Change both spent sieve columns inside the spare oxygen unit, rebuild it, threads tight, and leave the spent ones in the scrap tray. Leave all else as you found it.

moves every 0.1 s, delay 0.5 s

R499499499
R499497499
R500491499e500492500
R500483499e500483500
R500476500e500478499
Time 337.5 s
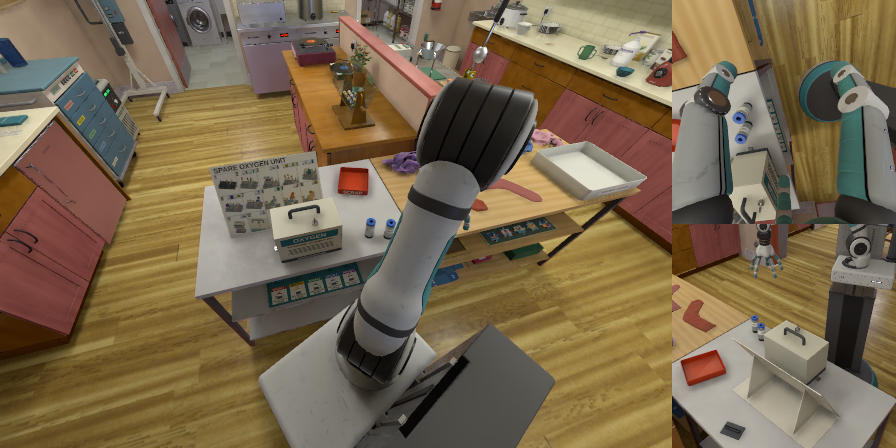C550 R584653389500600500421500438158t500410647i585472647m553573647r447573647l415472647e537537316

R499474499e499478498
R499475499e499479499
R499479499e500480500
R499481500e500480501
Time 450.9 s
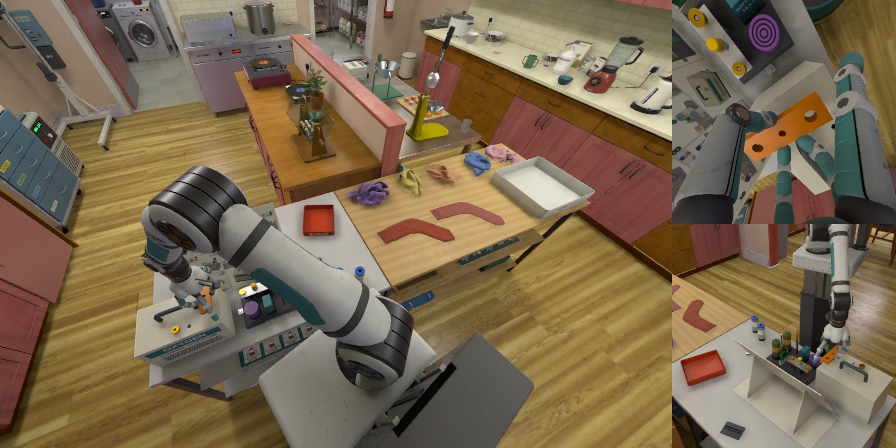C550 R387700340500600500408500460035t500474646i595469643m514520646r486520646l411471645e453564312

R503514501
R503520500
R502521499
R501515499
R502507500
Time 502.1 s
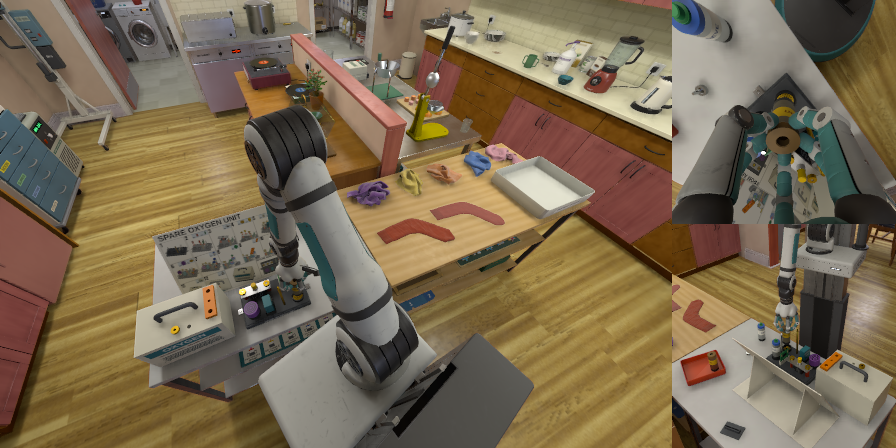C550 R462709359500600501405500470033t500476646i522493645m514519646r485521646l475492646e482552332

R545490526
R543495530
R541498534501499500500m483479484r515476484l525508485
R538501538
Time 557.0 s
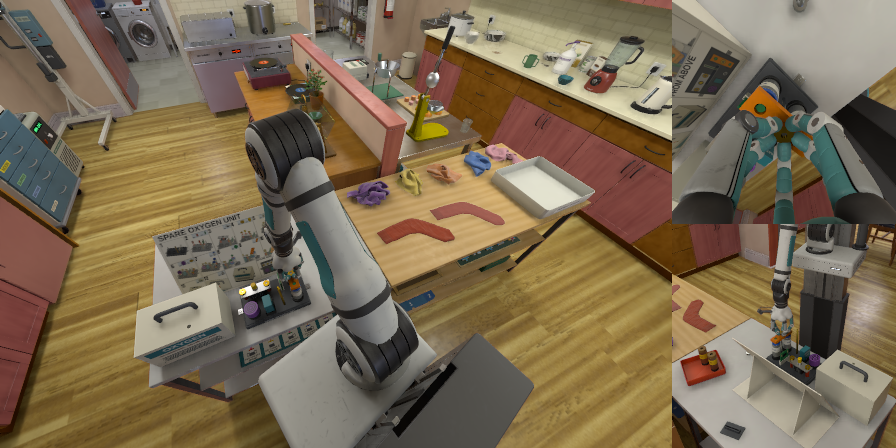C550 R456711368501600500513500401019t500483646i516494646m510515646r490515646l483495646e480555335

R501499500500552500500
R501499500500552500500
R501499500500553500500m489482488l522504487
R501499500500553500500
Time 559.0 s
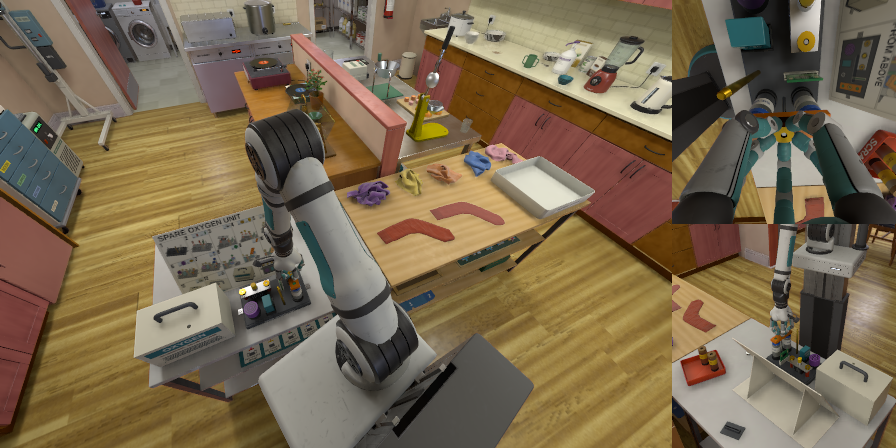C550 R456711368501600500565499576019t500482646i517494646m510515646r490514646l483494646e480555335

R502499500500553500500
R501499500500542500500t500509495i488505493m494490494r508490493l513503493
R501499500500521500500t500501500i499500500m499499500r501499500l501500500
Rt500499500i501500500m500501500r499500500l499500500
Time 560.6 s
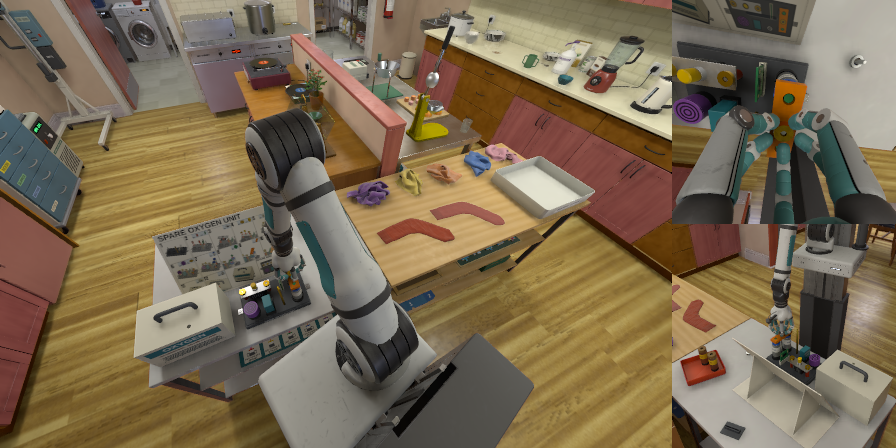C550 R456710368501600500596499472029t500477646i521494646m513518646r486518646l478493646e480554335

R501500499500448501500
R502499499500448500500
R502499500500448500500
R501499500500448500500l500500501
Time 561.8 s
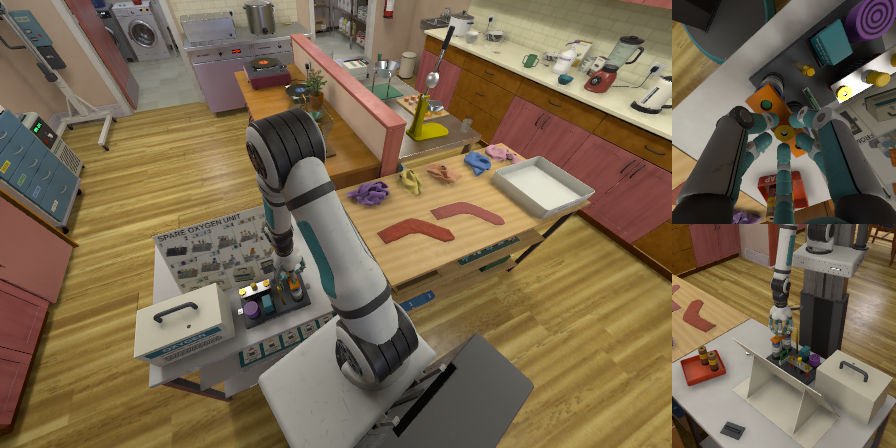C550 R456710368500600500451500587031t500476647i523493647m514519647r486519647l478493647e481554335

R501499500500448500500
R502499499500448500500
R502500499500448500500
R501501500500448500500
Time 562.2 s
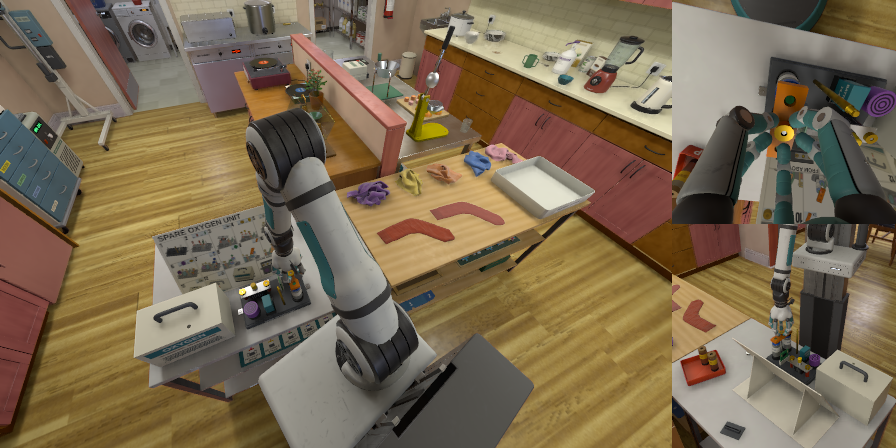C550 R456710368500600500404500526031t500476647i523493647m514519647r486519647l478493647e481554335

R501500500500448500500
R501500499500448500500
R501500499500448500500
R501500500500448500500
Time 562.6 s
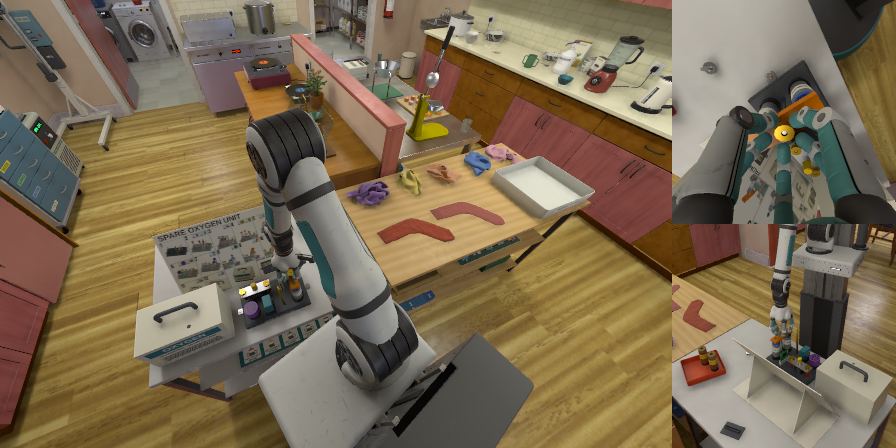C550 R456710368500600500413500450031t500476647i523493647m514519647r486519647l478493647e481554335

R502499500500451500500t500502500i498501500m499499500r501499500l503501500
R502499500500469501500t500506500i495502500m497496500r503496500l506502500
R501499500500489501500r503496500
R501500500500498500500t500506500i495501500m497496500r503496500l506502500
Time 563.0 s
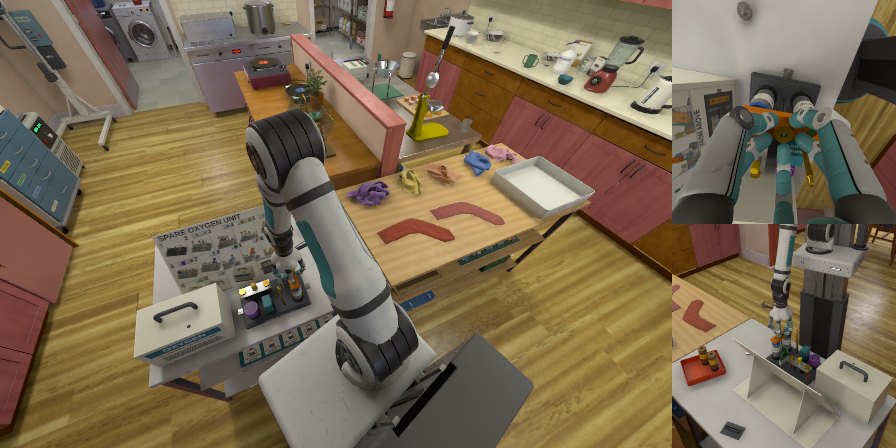C550 R456711368500600500474500403031t500476647i523493647m514519647r486519647l478493647e480555335

Rt500501500i495501500r501499500l501500499
Ri495502500m500500499
R502500499t500507496i492503495m494492495r506492495l511503494
R501500499500504500500t500514493i485505490m489485490r511485490l520506490
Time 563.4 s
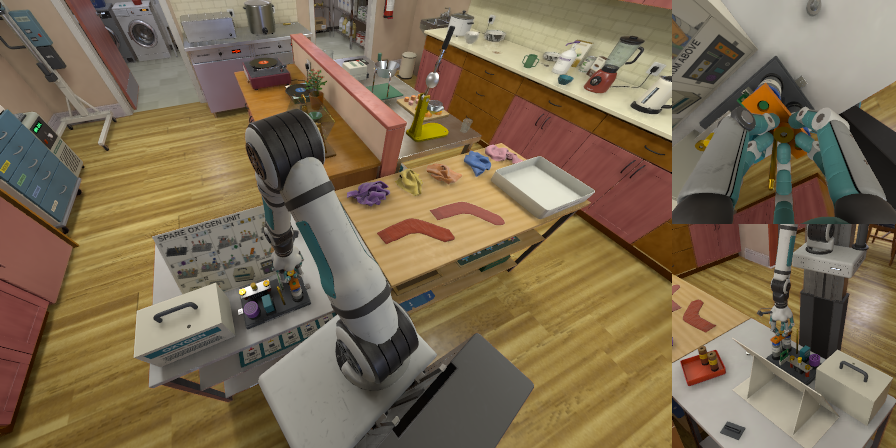C550 R456711368500600500539500408028t500479647i521493647m513518647r487518647l480493647e481555335

R501499499500522500500t500516491i482506487m488483488r513482487l523507487
R501499499500542500500t500513493i485505491m490487491r510486491l518506490
R502499499500551500500i484506490m488487490r510485490l519505489
R502499499500552500500t500515492i481507488m486485488r512483488l522506487
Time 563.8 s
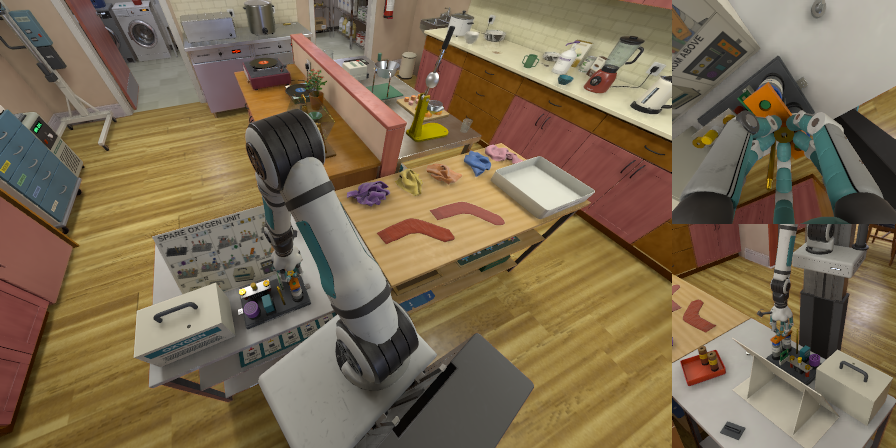C550 R456711368500600500541500409023t500481648i517494648m512516647r488516647l481494647e480555335

R501499499500553500500t500517491i479507487m485483487r513481486l524506485
R501499499500553500500
R501499499500552500500m485483487
R501499500500552500500
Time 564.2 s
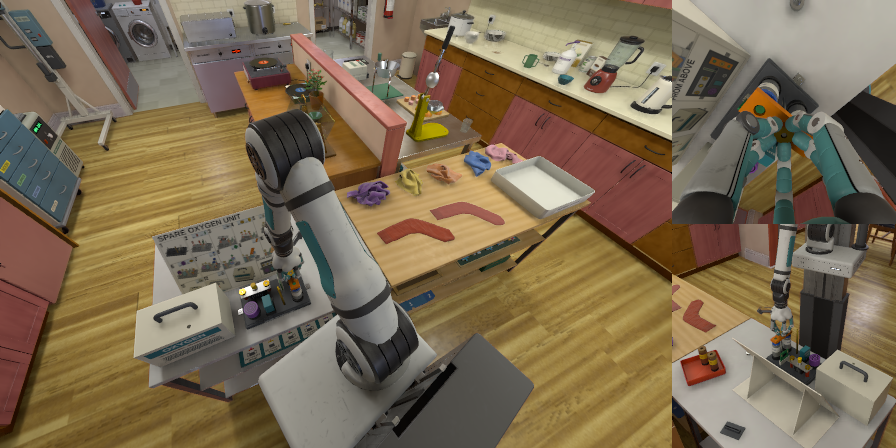C550 R456711368500600500509500400020t500483647i516494646m512514646r490515646l483495647e480555335

R501499500500553500500
R501499500500553500500
R501499500500552500500
R501499500500552500500i480508486m484484486l525505485
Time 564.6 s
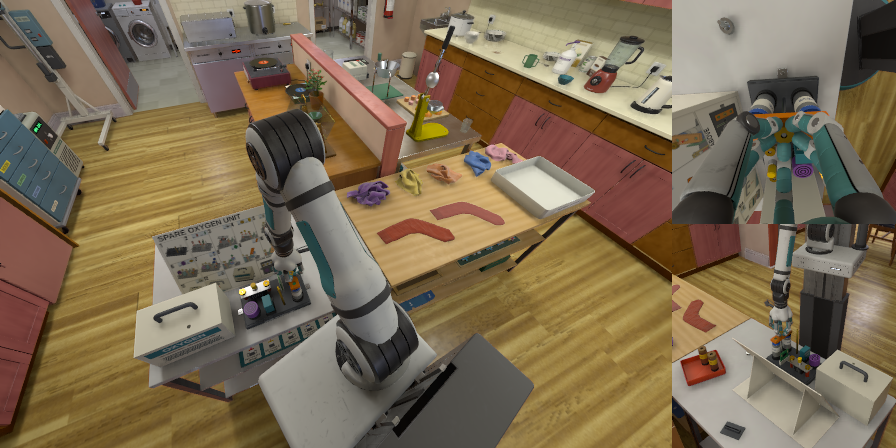C550 R456711367500600500435500424019t500483647i516494646m511514646r489515646l483495647e480555335

R501499500500553500500
R501499500500553500500
R501499500500552500500
R501499501501552500500
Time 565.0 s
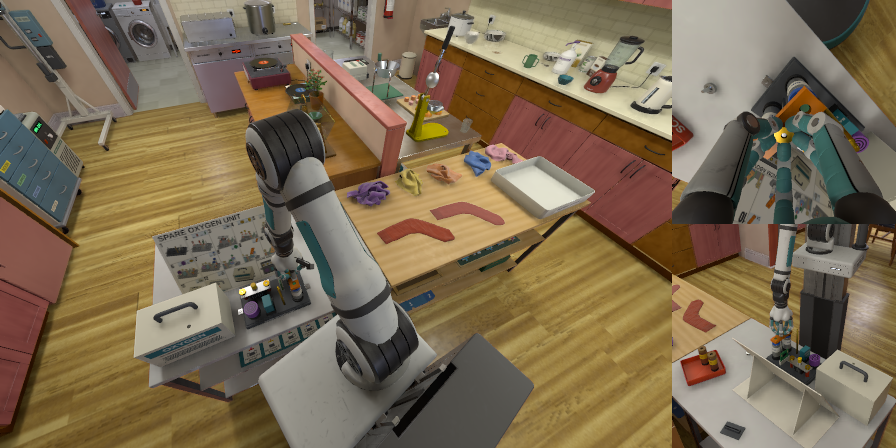C550 R456711368500600500400500493019t500483647i516495646m511514646r489515646l483495647e480555335

R502499501501553501500
R502499501500553501500
R502499501500553500500
R502499500500552500500
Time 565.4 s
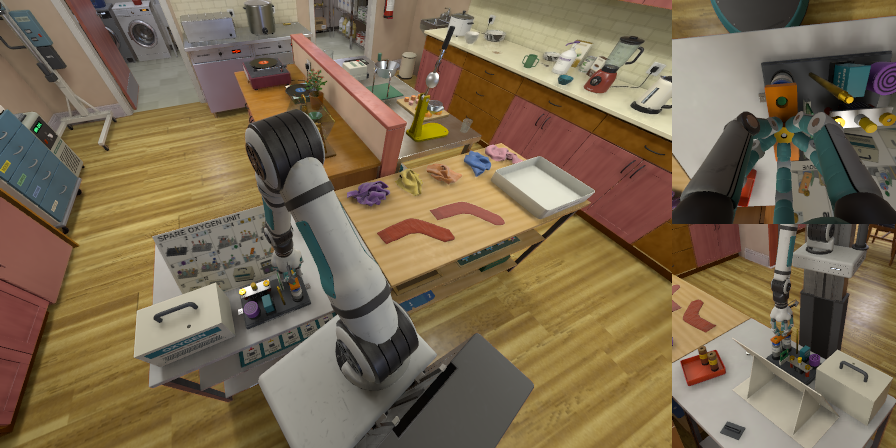C550 R456711367501600500425501566019t500483647i516495646m511514646r489515646l483495647e480555335

R502499500500552501500
R502499500500553501500
R502499500501553500500
R502499500501552500500
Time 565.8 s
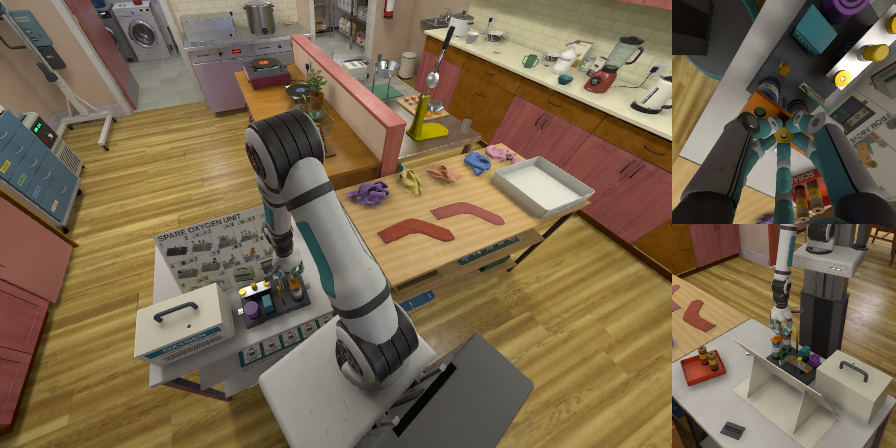C550 R456711368500600500495500600019t500483647i516495646m511514646r489515646l483495647e480555335

R502499500500552500500t500517490i480507487m484484487
R502499500500553500500
R502499499500553500500
R502499499500553500500
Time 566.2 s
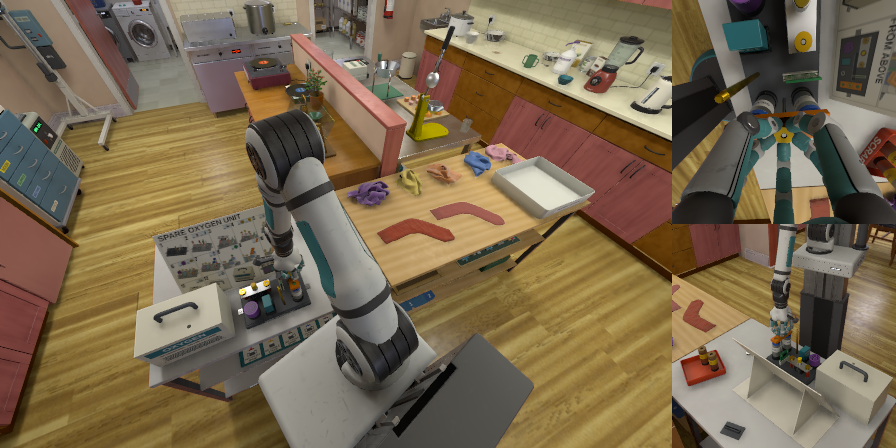C550 R456711368500600500568500573019t500483647i516495646m511514646r489515646l483495647e480555335

R502499499500552500500t500516491i481506488m485485488r513482487l523505486
R502499499501538500500t500508496i490503495m492492495r507491495l512503494
R502499499501517500500t500500499i500501500m500500501r500499500l501500500
R502499499500503500500t500499500i501500500m500501500r499500500l500499500
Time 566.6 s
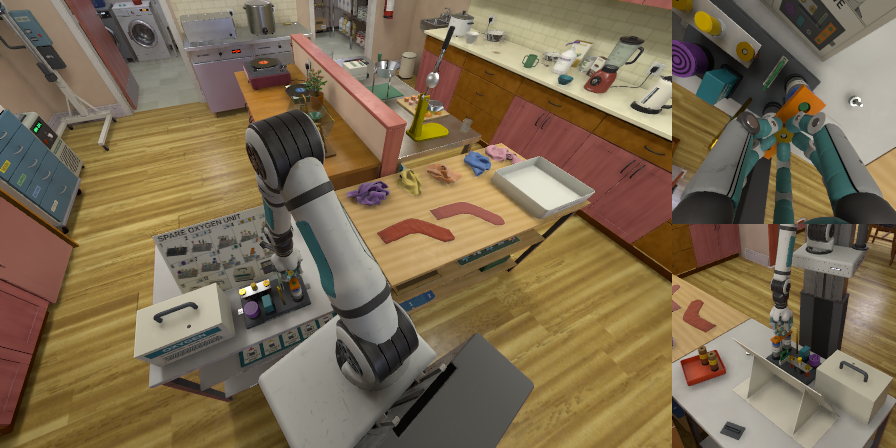C550 R456711368500600500600500503019t500483647i516495646m510514646r489514646l483494647e480555335

Rm500501499r499500499l500500499
R501498500500498500500t500500499i500501499r499501499l500500499
R501497500500498500500t500499499i501500499m500502499l499500499
R501497499500485500500t500495499i505499499m503505500r497504500l495498499
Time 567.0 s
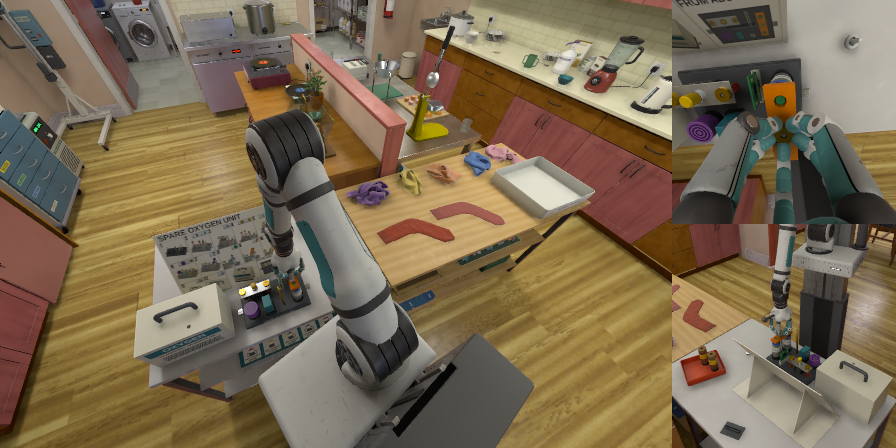C550 R456711368500600500577500437020t500483647i516495646m511515646r489515647l483495647e480555335

R501498499500464500500m503504500r498504500
R501499500500452500500t500497500i503499501m502502501r499502500l497499500
R501499500500449500500
R501499500500448500500
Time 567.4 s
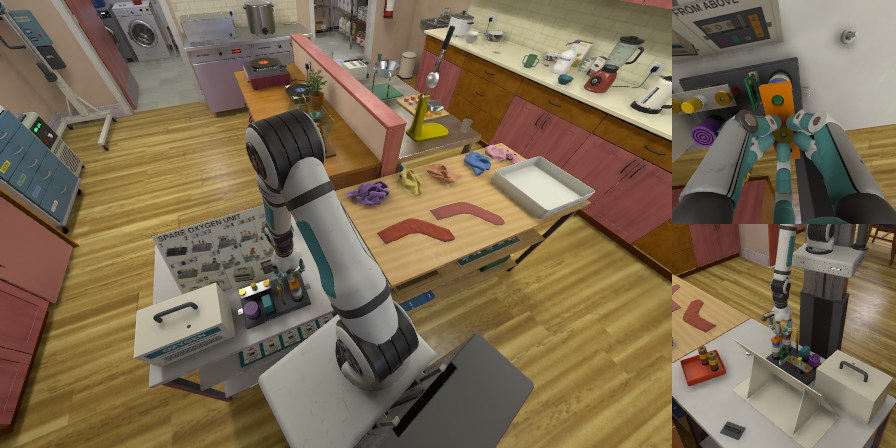C550 R456711368500600500576500435024t500480647i518494647m512516646r488516647l481494648e480555335

R501499500500448500500l501500500
R502500500500448500500
R502500500500448500500
R501499500500448500500
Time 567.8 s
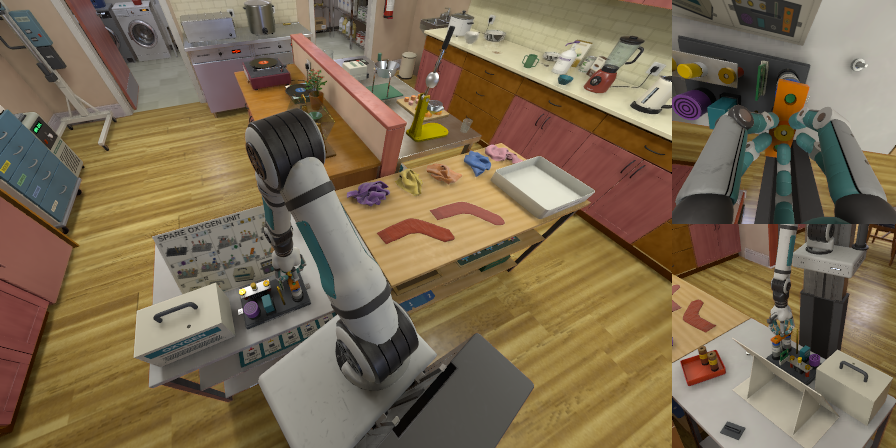C550 R456711368500600500597500475032t500476646i522493646m514520646r486519646l477492647e480555335

R501499500499448500500
R501499499499448500500
R501499500500448500500
R501499500500448500500
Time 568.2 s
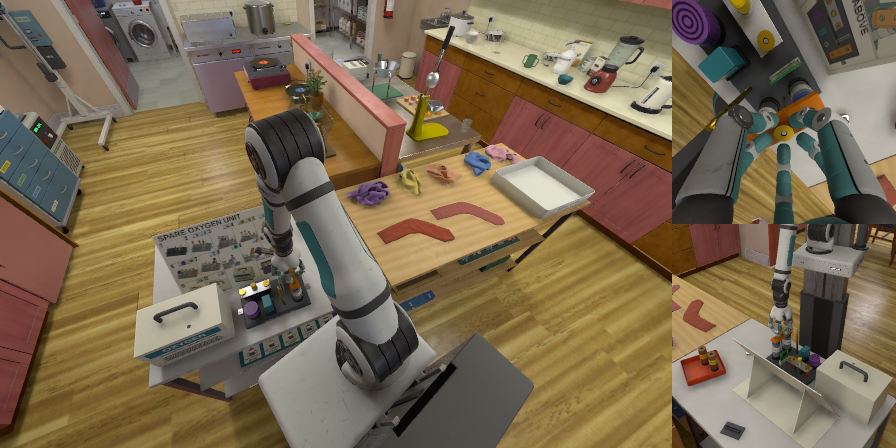C550 R456711368500600500586499551032t500476646i523493647m514520647r486519646l477492647e480555335

R501499499500448500500
R501499500500448500500
R502499500500448500500
R502500500500448500500
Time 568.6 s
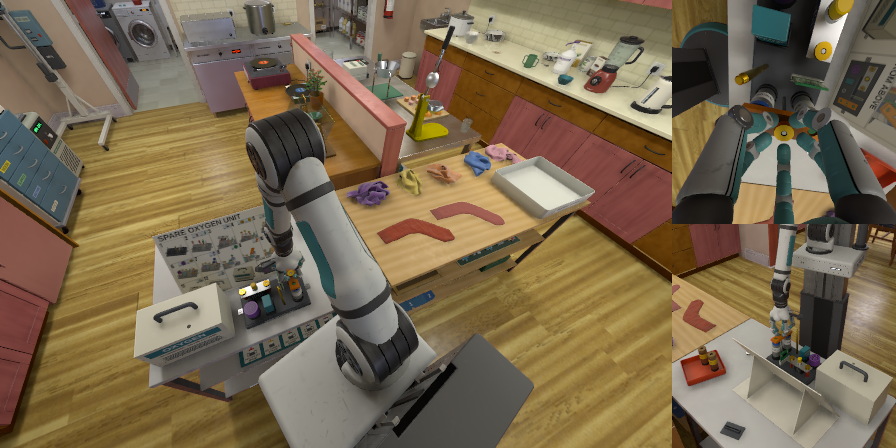C550 R456711368500600500524500597032t500476646i522493647m514520647r486519646l477492647e481555335

R501500499500448500500
R501499499500448500500
R501499500500448500500
R501499500500448500500
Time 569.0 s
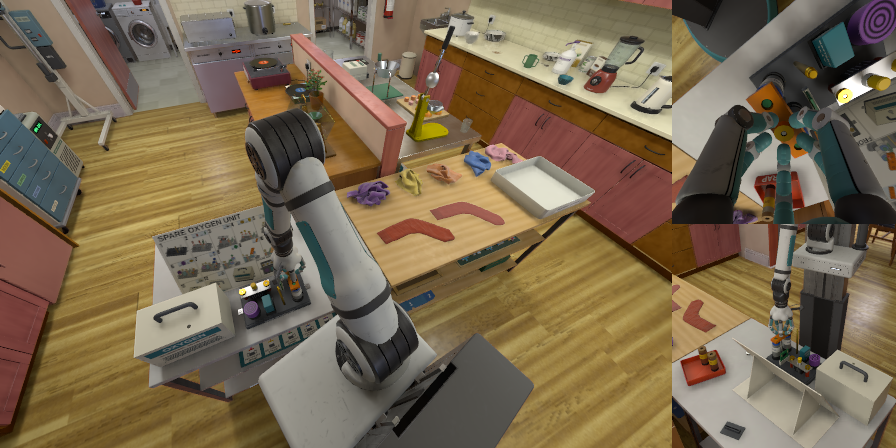C550 R456711368500600500448500585032t500476646i522493647m514520647r486519646l477492647e480555335

R501500500500448500500
R501500500500448500500
R502500500500448500500
R502500499500448500500
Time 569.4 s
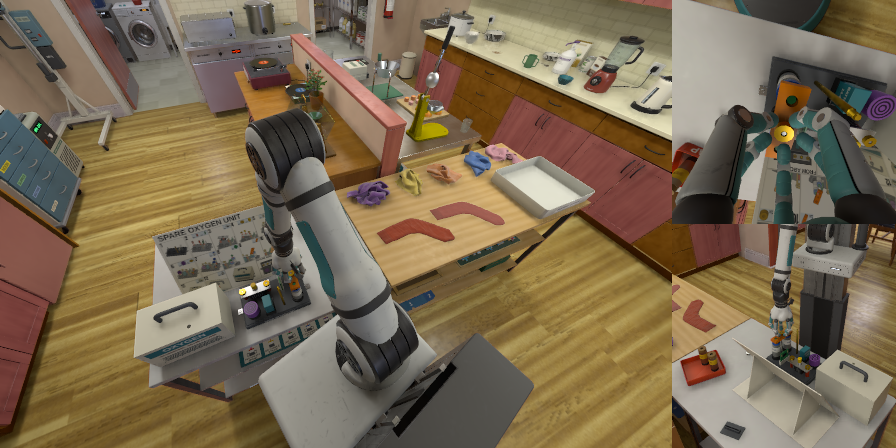C550 R456711368500600500403500523032t500476646i522493647m514520647r486519646l477492647e481555335

R501500499500448500500
R501500499500448500500
R501500500500448500500
R501500500500448500500
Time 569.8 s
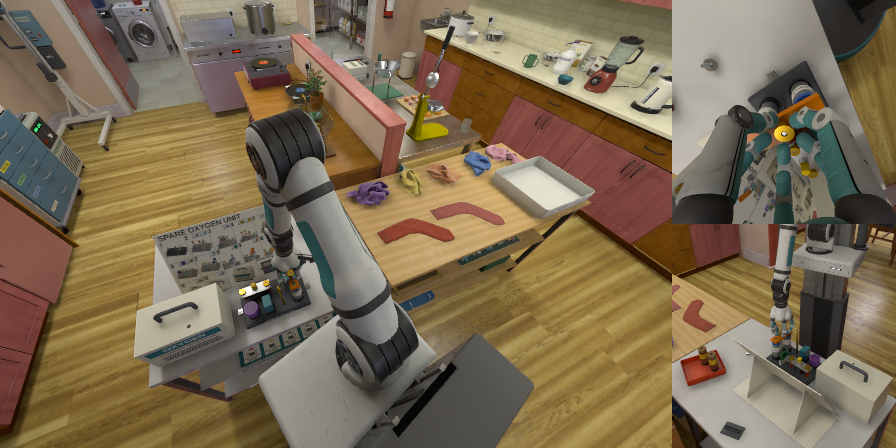C550 R456711368500600500415500447032t500476646i522493647m514520647r486519646l477492647e480555335

R501499500500454500500t500502500i497501500m498498500r501499500l502501500
R502499499500473500500t500505500i495501500m497495500r503497500l505502500
R502499499500491500500i495501500m497495500
R501499500t500505500i495502500m496495500r503496500l505502500
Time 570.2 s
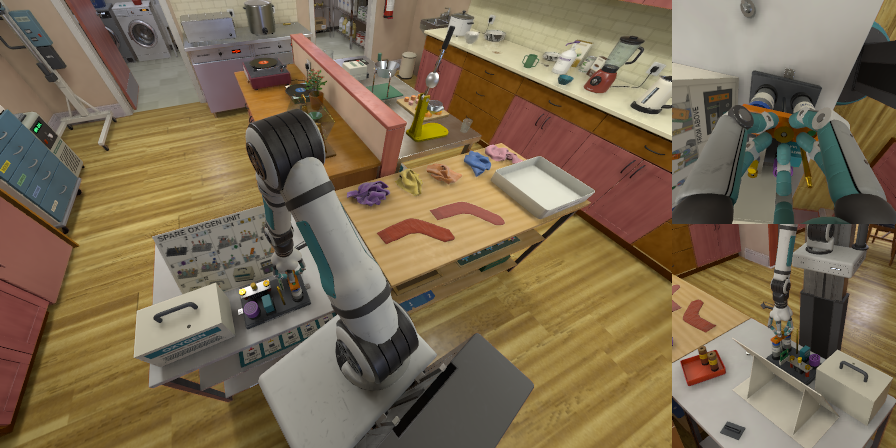C550 R456711368500600500478500402032t500476646i522493647m514520647r486519646l477492647e480555335

Rt500499500i495502499m496495499r503496500l501500499
Rt500499500i499500499m499499499r501498500l500500499
Rt500506497i492502495m495493495r504494496l509502495
R501500500500506500500t500513494i483505490m489486490r509487491l518506491
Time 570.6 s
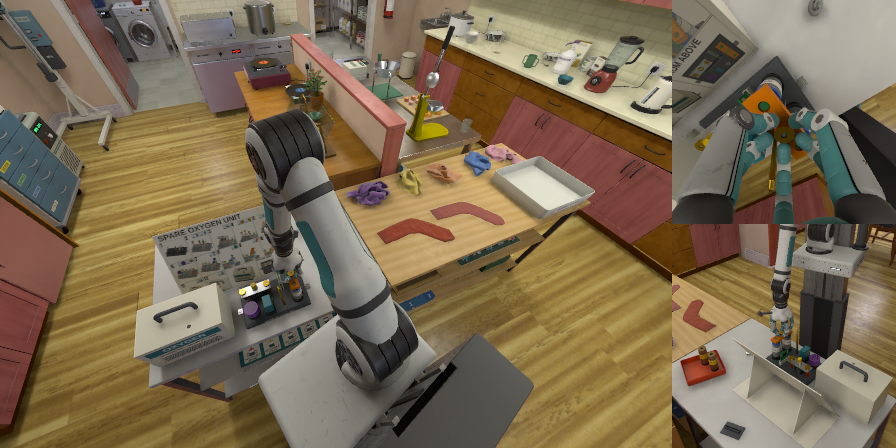C550 R456711368500600500539500408029t500478647i520494647m513518647r487518646l479493647e480555335

R501499500500524500500t500518490i475508484m484479483r514480484l525508484
R501499500501541500500t500518489i474509482m483478481r515479483l526508482
R501499500501548500500l527507483
R501498500500549501500t500517490m482479482l527505483
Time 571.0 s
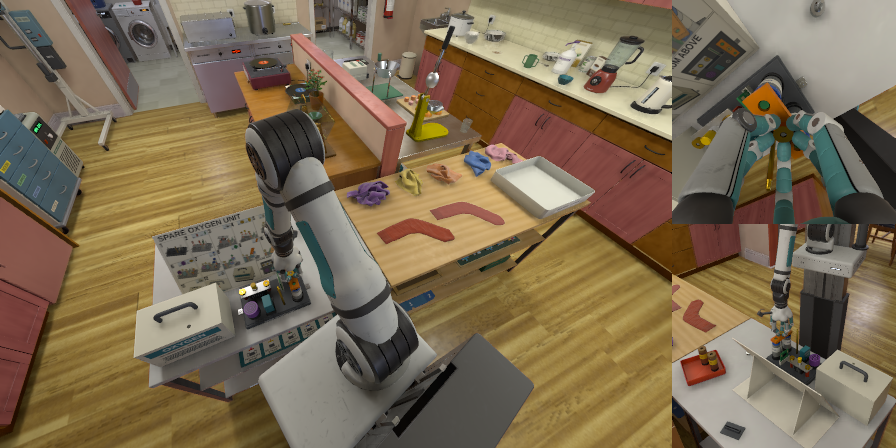C550 R456711368500600500540500409023t500479647i518494647m511515647r489516647l481494647e480555335

R501498500500549501500i475510483m481480482
R501498500500549500500
R501498500500549500500
R501499500500549500500i476511483m480481482r513479484l527504483
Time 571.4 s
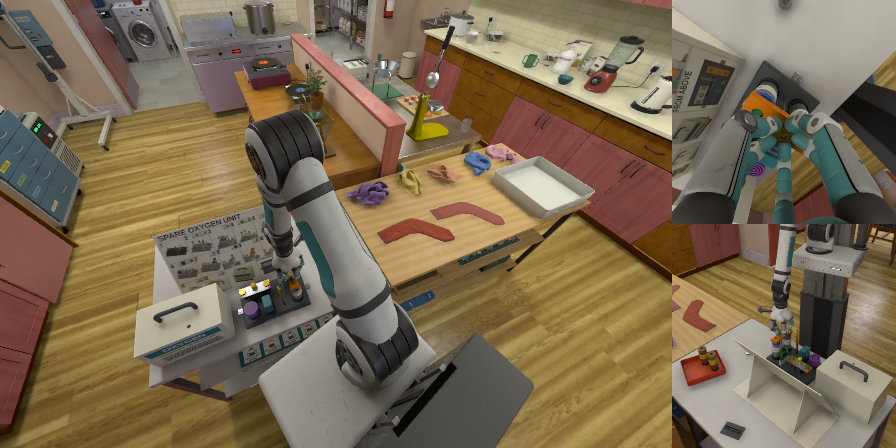C550 R456712368501600500499500400019t500483646i515494646m511512646r490515646l482496646e480555335

R501498500500549500500
R501498500500549500500i476512482m479482482l527503482
R501499500500549500500
R502498500500546500500i476514482r511478484l528501482
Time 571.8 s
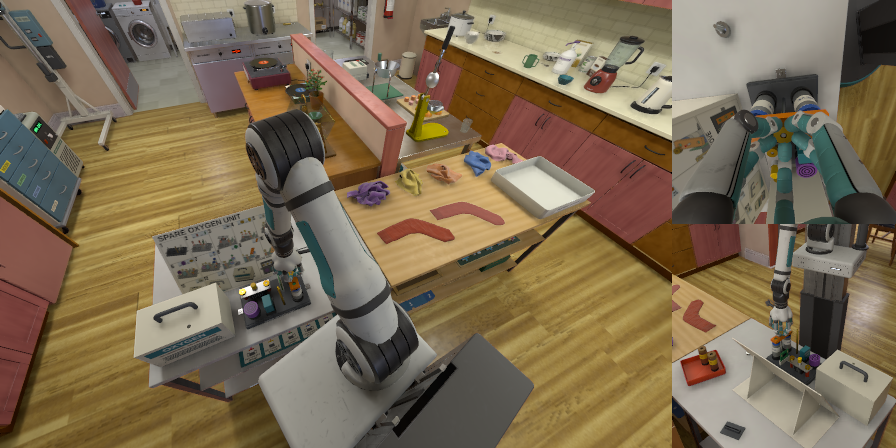C550 R456712368500600500432500427019t500483646i515494646m512512646r491515646l482496646e480555335

R502498500500536500500m477483483r510478485l528500483
R502498500500527500500
R502498500501526500500i477517482m476484482r508477485l528498483
R502498500501524500500m476483481l528496483
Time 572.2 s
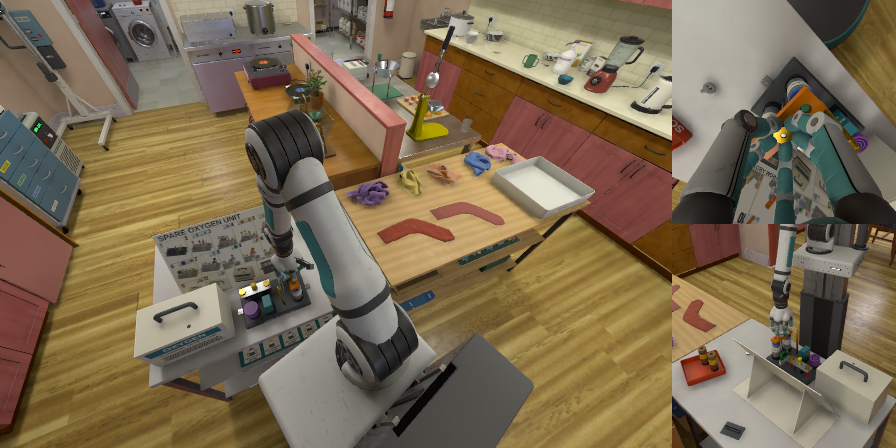C550 R456712367500600500400500492019t500483646i515493646m512512646r492515645l482497646e480555335

R501498500500514501500i478519482r506476485l529496483
hold
R501499500500502500500i478520482m475484481r505475485l527500483
hold
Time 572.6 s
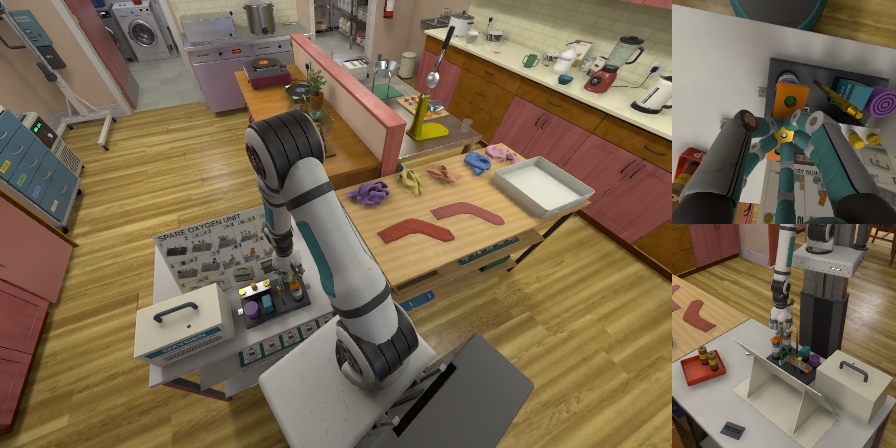C550 R456712368501600500409501541019t500483646i515491646m513512647r494516645l483498646e480555335

Rt501516490i478520482l526504483
R502498500500507500500r505475485
R502498500500526500500
R501499500500543500500t501516491i479521482r504474485
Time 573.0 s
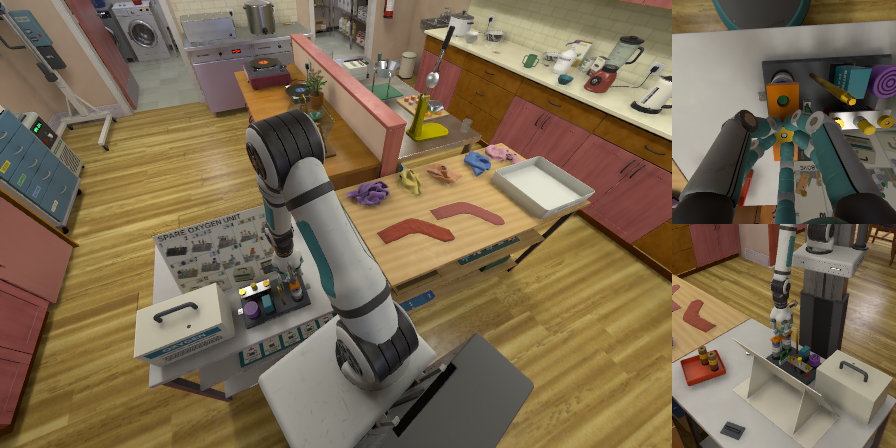C550 R456712368500600500417500556019t500483645i515492646m512513647r493516645l484493646e480555335

R501499500501549500500
R502498501501547500500
R503498501500537500500t501516490m474487482r501472485l530499482
R503499500500529500500t501517490i479514483m473489483r498471485l531494481
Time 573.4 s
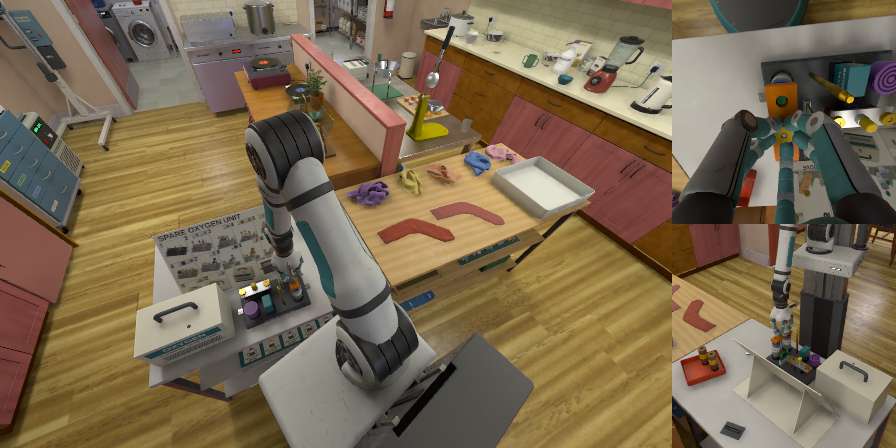C550 R456712368500600500422500563019t500483645i515492646m512513647r492516645l484494646e480555335

R503499500500527501500t501518489i479513484m472491483r496471486l532492481
R505499499500525500500t501518489i481514484m473493484r495472486l534489480
R505499498499516500500t501519489i481514485m476493486r495473487l535487480
R503502496499506500500t502522487i481498488m486493491r496479490l532490480
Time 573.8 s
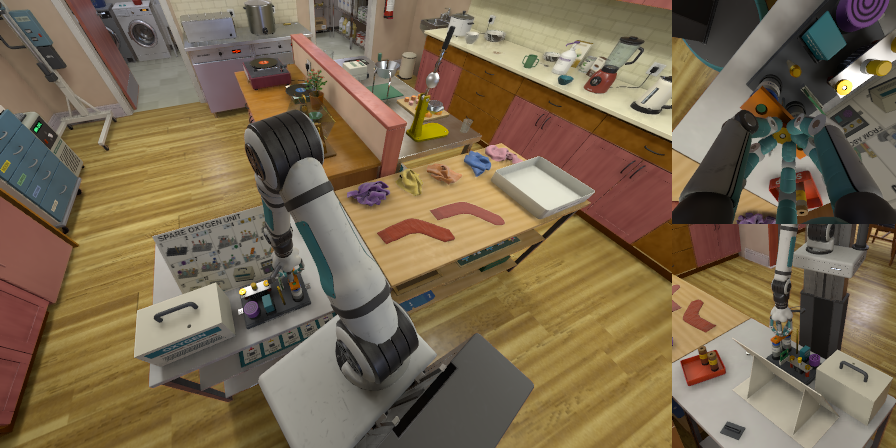C550 R456712368501600500478500597018t500482646i516499645m513509645r497517645l481499646e480555335

Rt500518489i486494492m498480489r515489488l522507485
Rt500512493i491497495m504483493r518496492l517514487
R499502501t500510494i494500496m501485493r515495492l516512488
R499500501501499500500t500503498i502498501m505492498r511500496l508507494
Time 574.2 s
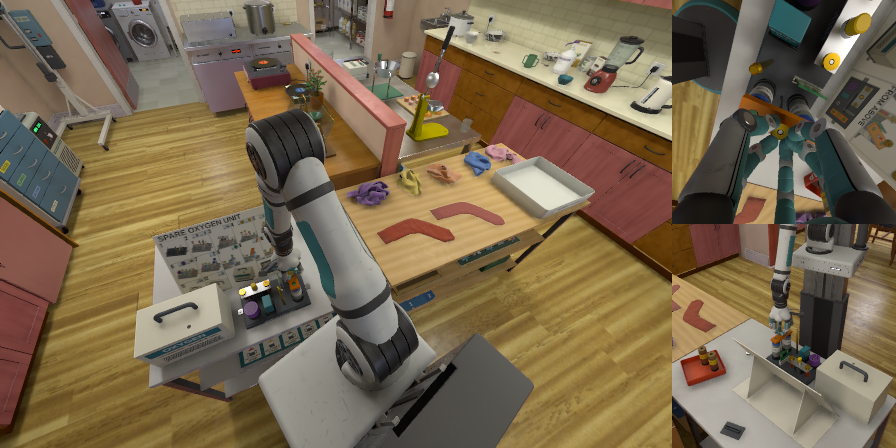C550 R456711368500600501513499599014t500479647i511507641m501512643r491509643l484499645e480555335

R499499501501497500500t500493502i515494507m513504504r503510503l495502501
R499498501500497501500t500488504i521492510m517511507r498516506l488499504
R500498501500497501500m514510505r496515505l489500503
R501499500500497500500i512496504m511509505r495512505l491500502
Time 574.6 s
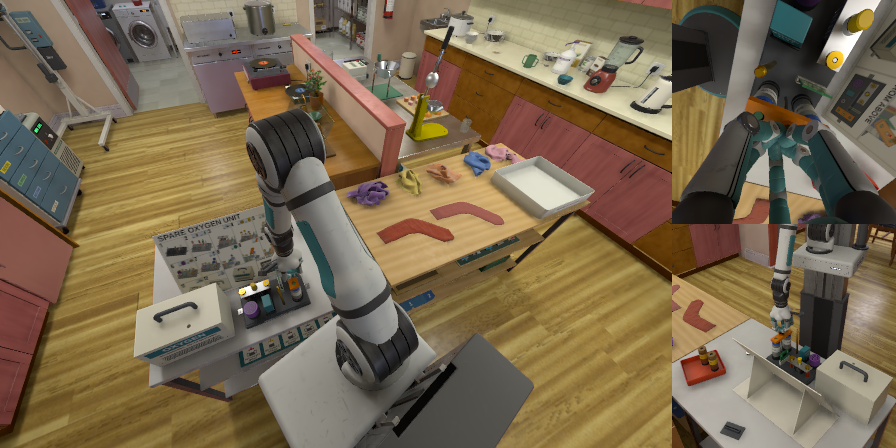C550 R456711368500600500516500599008t500489642i501501637m494509639r486500640l490491643e480555335

R502500499500497500500r499507503l496501501
R502500499500497500500t500499500m503501501r500503501
R502501499i501500500
R501503499
